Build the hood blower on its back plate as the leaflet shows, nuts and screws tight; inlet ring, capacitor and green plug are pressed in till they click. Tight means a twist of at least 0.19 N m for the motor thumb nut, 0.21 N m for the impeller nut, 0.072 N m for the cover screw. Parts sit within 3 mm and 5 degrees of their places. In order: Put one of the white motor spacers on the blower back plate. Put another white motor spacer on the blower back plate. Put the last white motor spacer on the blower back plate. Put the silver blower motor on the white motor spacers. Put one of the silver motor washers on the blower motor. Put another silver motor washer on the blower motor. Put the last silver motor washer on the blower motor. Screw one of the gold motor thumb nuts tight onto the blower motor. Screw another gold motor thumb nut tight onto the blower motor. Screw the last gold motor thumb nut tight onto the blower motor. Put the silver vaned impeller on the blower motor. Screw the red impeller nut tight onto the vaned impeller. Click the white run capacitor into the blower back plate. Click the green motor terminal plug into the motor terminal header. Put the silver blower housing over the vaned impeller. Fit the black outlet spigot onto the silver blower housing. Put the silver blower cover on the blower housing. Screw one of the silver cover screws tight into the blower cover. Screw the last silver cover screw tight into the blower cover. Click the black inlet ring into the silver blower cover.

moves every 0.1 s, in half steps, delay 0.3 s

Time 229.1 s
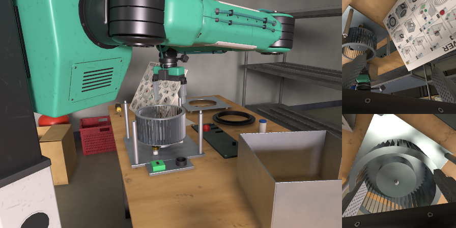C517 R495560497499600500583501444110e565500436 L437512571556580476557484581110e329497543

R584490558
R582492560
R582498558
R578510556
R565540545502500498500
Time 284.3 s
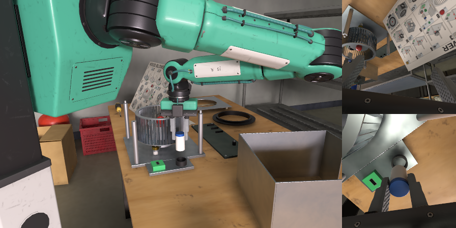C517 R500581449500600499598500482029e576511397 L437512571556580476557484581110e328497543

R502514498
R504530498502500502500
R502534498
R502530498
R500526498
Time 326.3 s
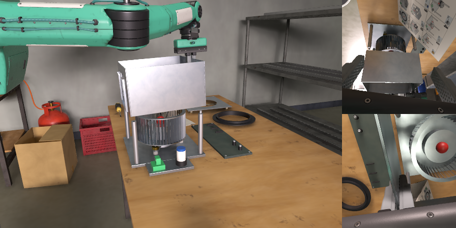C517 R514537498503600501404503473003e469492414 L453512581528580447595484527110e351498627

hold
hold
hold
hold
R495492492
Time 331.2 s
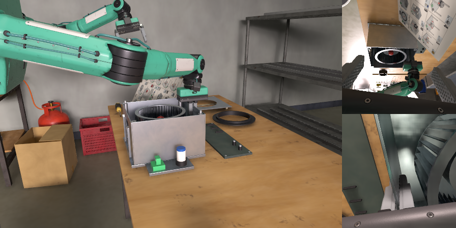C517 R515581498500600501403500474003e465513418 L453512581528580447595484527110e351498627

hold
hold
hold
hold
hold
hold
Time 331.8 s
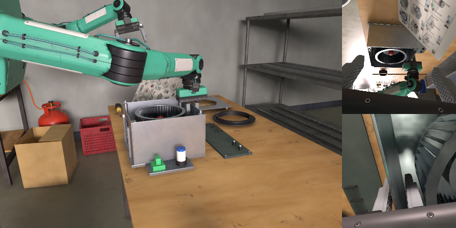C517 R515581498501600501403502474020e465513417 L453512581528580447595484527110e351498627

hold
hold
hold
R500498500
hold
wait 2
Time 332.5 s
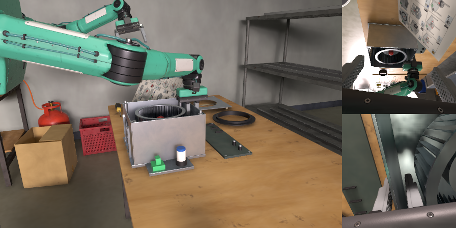C517 R515581498500600501403501474020e465514418 L453512581528580447595484527110e351498627

R498480498500500500512
R498460498
R498436498
R498416496
R498400494500498500500
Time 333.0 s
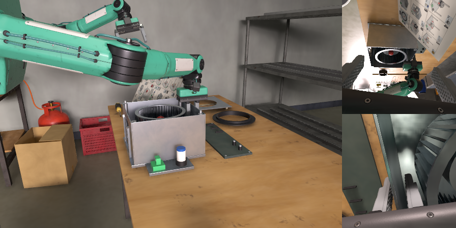C517 R515580498500600501403500474026e465513418 L453512581528580447595484527110e351498627

R495396484498496500500
R495418452496488496500
R498450418495480490500
R497486396493474487500
R498510388491472487500
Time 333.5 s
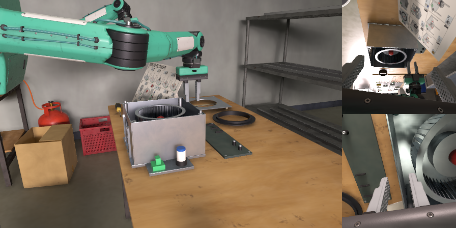C517 R515558497501600500404501473032e468503415 L453512581528580447595484527110e351498627

R496524387491472487500
R496524389491472485500
R496522389491472485500
R496522387491472485500
R498522388491472485500
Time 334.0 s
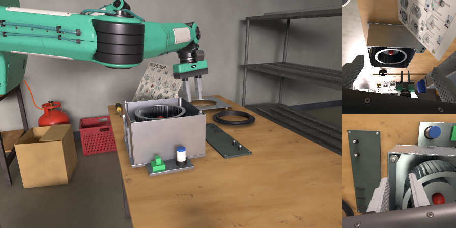C517 R515555472513599495413509452032e467500389 L453512581528580447595484527110e351498627

R498524388491470487500
R498524390491470487500
R496522389491472485500
R496522389491472485500e442494414
R496522389491472485500e440490420
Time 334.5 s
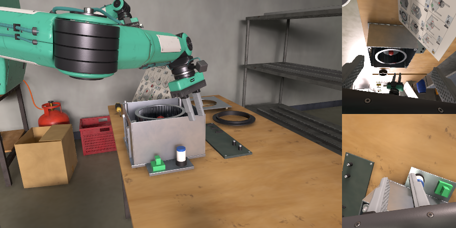C517 R514561443528596493431515430032e458500363 L453512581528580447595484527110e351498627

R498522390491472485500e435490423
R496524391491472485500e431494427
R496522391491472485500e427494431
R496522391491472485500e426490437
R496520391491472485500
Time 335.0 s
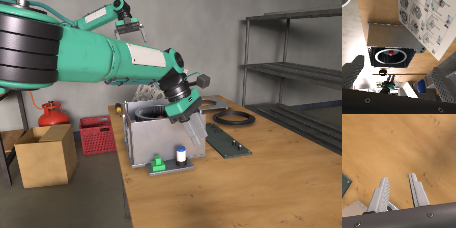C517 R514568414542590495453516413032e441499339 L453512581528580447595484527110e351498627

R495520393491472485500
R495520393491470485500
R496522391491470485500
R496522391493472485500
R495520393493472485500
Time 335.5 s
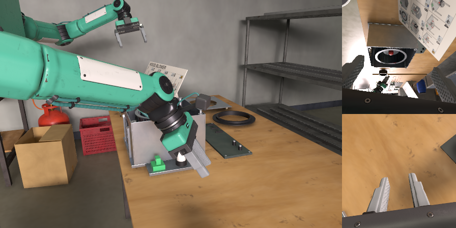C517 R514574386555584500480513403032e421496323 L453512580528580447595484527110e351498627

R493520395491472485500
R493520397491472485500
R494518411493476487500
R495514425495480490500
R496514444495484492500
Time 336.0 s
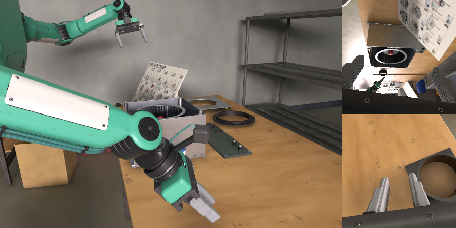C517 R513580357564576510508506401032e405492314 L453512580528580447595484527110e351498627

R497520460496488494500
R498518478498494496500
R499508492498498498500
hold
hold
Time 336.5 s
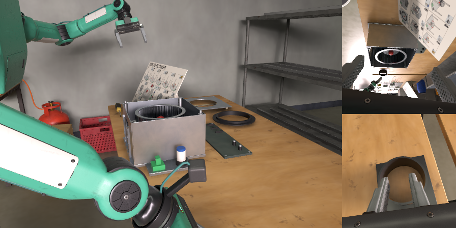C517 R512585339568571518525500403032e401491313 L453512580528580447595484527110e351498627

hold
hold
hold
R498498504
R498498506
hold
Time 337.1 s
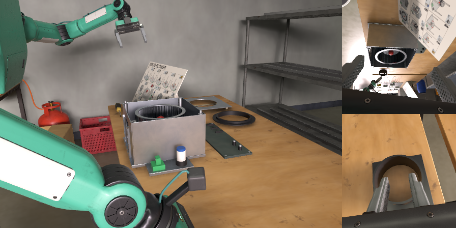C517 R512587338569570518525499403032e401491313 L453512580528580447595484527110e351498627

hold
hold
R496502500500500500540
R494504502500500500540
R494506502500498500540
R494506502500498500540
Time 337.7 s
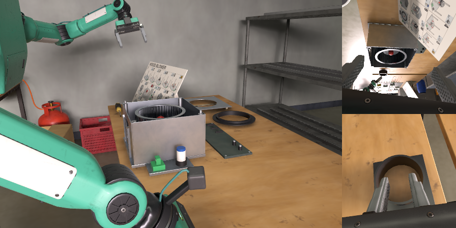C517 R512587339569570518526499403032e401491313 L453512580528580447595484527110e351498627

R492506499500500500534
R492506499
R494506500
R496506502
R502514504
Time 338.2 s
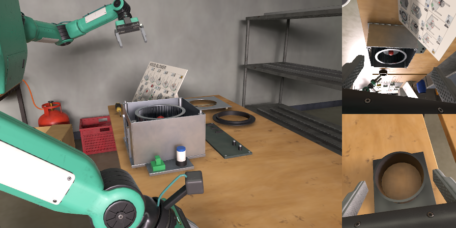C517 R511589339569571518526499403110e402491313 L453512580528580447595484527110e351498627

R510524505
R522534508
R531536510e551522522 Le504502502
R530530508500498500500e543520519
R522520506e529516516
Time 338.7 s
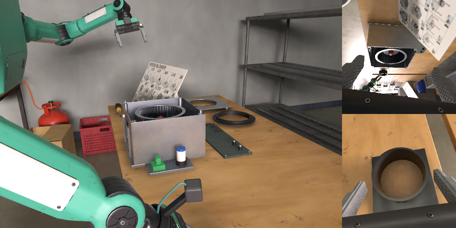C517 R512593339569570518526500403110e404493314 L453512580528580447595484527110e351498627

R510510501e513514509 Le502498498
hold
hold
hold
R498498500500500500460
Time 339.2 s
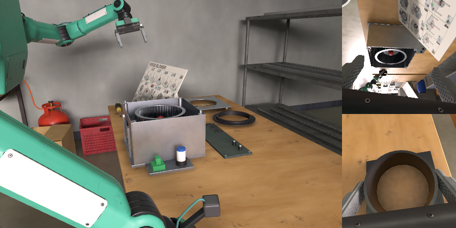C517 R518600341568571518526499404110e412498318 L453512580528580447595484527110e351498627

R498498502500500500460
R498498502500500500460
R498498502500500500490
R498498502500500500490
R498498502500500500490
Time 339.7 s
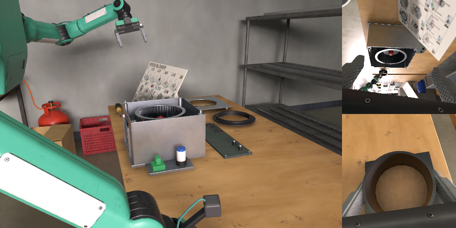C517 R518600341568571518526499404100e412498318 L453512580528580447595484527110e351498627

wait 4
R498484502
R496472502498500498500
R493454510496496500500
R484442523494490504500
R475444538490480505500e481472489 Le504502500
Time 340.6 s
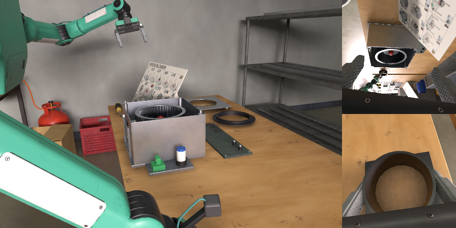C517 R518599341568571518527499404100e412498318 L453512580528580447595484527110e351498627

R468460552485472509500
R468472558485468509500
R466480558483466511500
R466480558483466511500
R466478558483468511500
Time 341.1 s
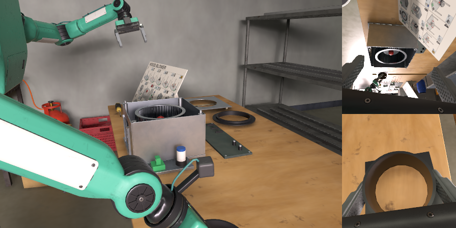C517 R514587348563574521539493408100e406492315 L453512580528580447595484527110e351498627

R466478556483468511500
R466478554483466511500
R466478554485466511500
R466478556485468511500
R466476556483468509500
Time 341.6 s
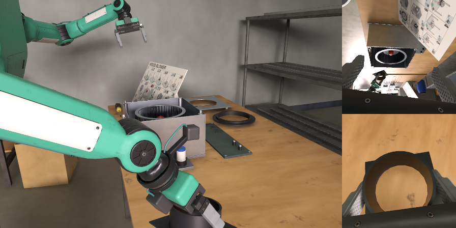C517 R505582362549584525565484426100e404491314 L453512580528580447595484527110e351498627

R466478554483468509500
R466478552483468511500
R466478552483468511500
R466478554483466511500
R466476554483466511500e539494517
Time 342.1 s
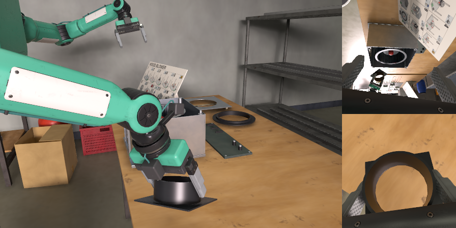C517 R497577376533591524586482452100e407490315 L453512580528580447595484527110e351498627

R466476552483468511500e543492519
R468476552483468511500e544494523
R466478552483468511500e548494525
R466476550483468511500
R466476550483468509500
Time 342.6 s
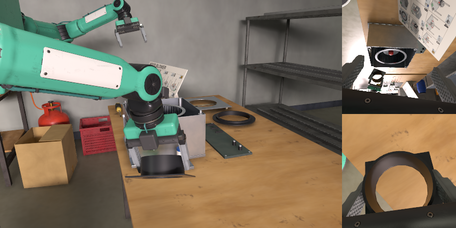C517 R488571390518597517597485482100e415489318 L453512580528580447595484527110e351498627

R468476552483466507500
R468474554484466503500
R468474552484466499500
R470474552484466495500
R472474554486466493500
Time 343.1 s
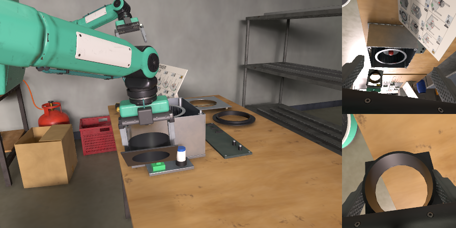C517 R480566404506600505599493514100e426488325 L453512580528580447595484527110e351498627

R472476554489466489500e541484537
R474476552489466487500
R476474552489468485500
R474474552489468483500
R474476552491468483500
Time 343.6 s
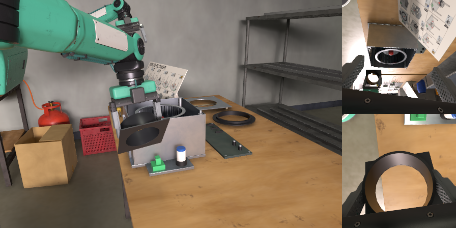C517 R472560418512599494589492545100e437485334 L453512581528580447595484527110e351498627

R476476552491466483500
R476476552489466485500
R474474552489468483500
R474474552491468483500
R476474554491468483500e538476563
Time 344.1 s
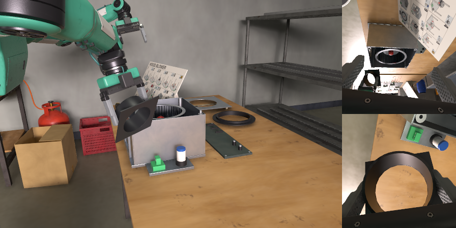C517 R466553432529595491570485570100e447482345 L453512581528580447595484527110e351498627

R476474554491468485500e535474571
R474474554489466485500e535474573
R474474554489466483500
R474474554491468483500
R474474554491468483500
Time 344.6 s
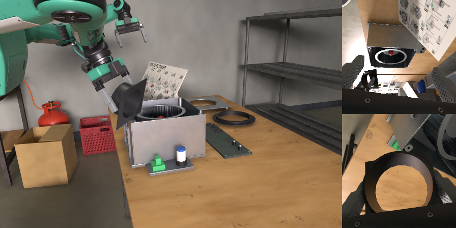C517 R460547446545589494543484589100e457476362 L453512581528580447595484527110e351498627

R474472554491466483500
R474474554489466483500
R474474554489468483500
R474480554491468483500
R474486554491468483500
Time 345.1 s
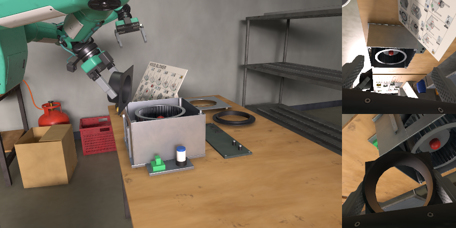C517 R453541461558581502512489599100e464470382 L453512581528580447595484527110e351498627

R477512548491470485500
R479546543493474487500
R486574527495482492500
R493586508
R498576498
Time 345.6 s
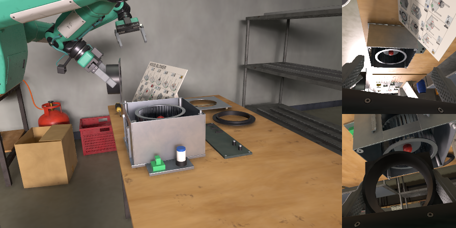C517 R447538476568572513482499598100e467466403 L453512581528580447595484527110e351498627

R498554494
R496530496
R496512498
hold
hold
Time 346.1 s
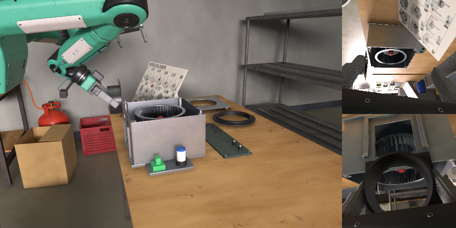C517 R445557480569570517474502597100e469479412 L453512581528580447595484527110e351498627

hold
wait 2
R498498494
hold
R500498494
hold
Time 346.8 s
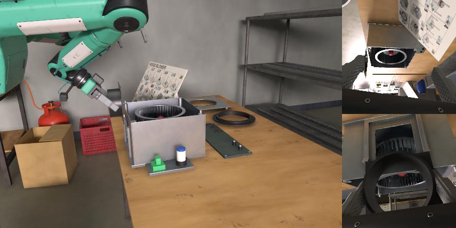C517 R445558480569570517474502597100e469480413 L453512581528580447595484527110e351498627

hold
R504496498502498500500
R508494501502496502500
R512494499502496502500
R512498499502498502500
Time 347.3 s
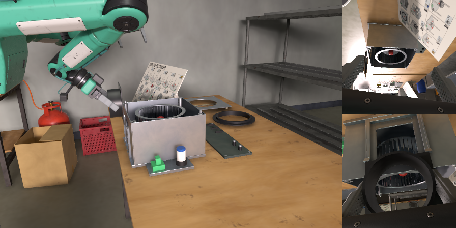C517 R445558479569570517474502597100e469480412 L453512581528580447595484527110e351498627

R506506498
R500510498502500500500
R498514498
R498514498
hold
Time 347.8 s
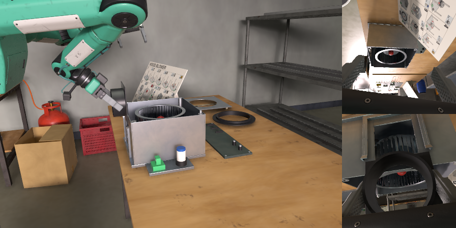C517 R448558480567571520472500596100e469479408 L453512581528580447595484527110e351498627

hold
hold
R498514498
R498530498
R500542498
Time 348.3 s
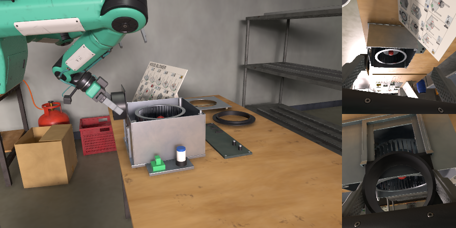C517 R448561480567571520472499596100e469481408 L453512581528580447595484527110e351498627

R498548496
R498550496
R498550496
R498550498
R498548498
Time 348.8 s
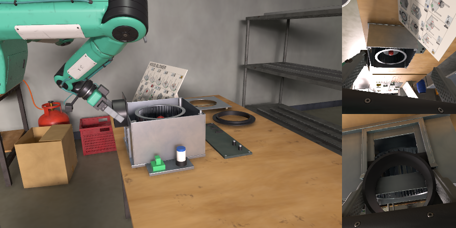C517 R448570480567571520472499596100e469487410 L453512581528580447595484527110e351498627

R498540498
R498530496
R498522496
R498514498
R498508498
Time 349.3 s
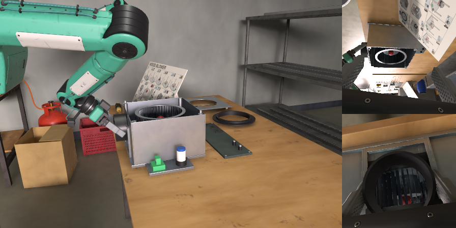C517 R448583480567571520472499596100e469497412 L453512581528580447595484527110e351498627

hold
hold
R498500498500498500511
hold
hold
